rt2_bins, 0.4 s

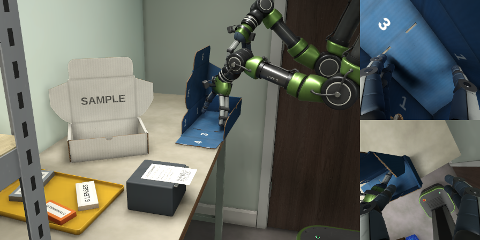R 548 -148 1003, 24 1 -97, -43 -89 -12, 100, tips 0 -59 145, 12 58 147, -12 58 147. L 598 34 834, 21 15 -97, 65 -76 2, 126, tips 0 76 145, 12 -74 147, -12 -63 152. Base. Camera 371 1320 1279, 25 -91 -33, -96 -27 0

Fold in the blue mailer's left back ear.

0 127 129 129 128 128 128 52 128 128 128 128 128 128 128 128 128 117 136 160 138 113 74 1 128 128 128 128 128 128 128 121 125 128 128 128
